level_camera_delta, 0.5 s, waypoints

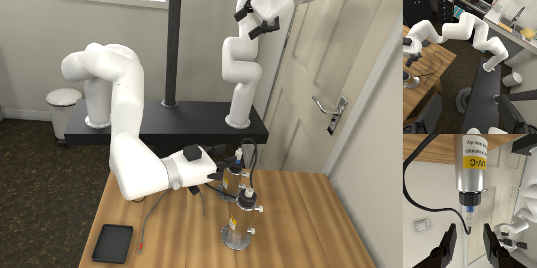R 115 499 590, 87 0 49, -49 0 87, 46. L 166 234 926, -76 63 -16, -43 -29 86, 89. Camera 668, 6 59 81, 99 -11 0

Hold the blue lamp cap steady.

R463463481500500500500 L500500500
